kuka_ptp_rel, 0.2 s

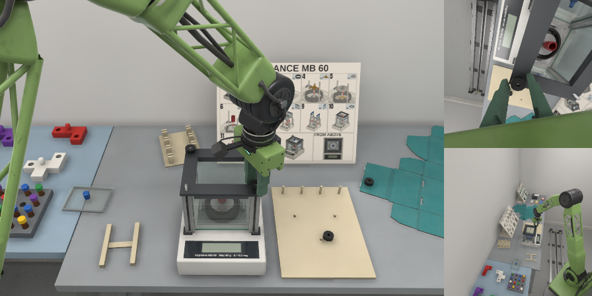R joints 15 22 117 0 41 10, 679 -169 202, 1 0 -100, 43 90 0, 33. Torso joints 577. Base. Camera 141 -451 814, 64 44 -64, 56 -83 -1

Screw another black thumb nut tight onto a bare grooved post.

PTP_REL {A1 -0.11, A2 0.20, A3 -0.29, A4 -0.38, A5 0.56, A6 -17.65}
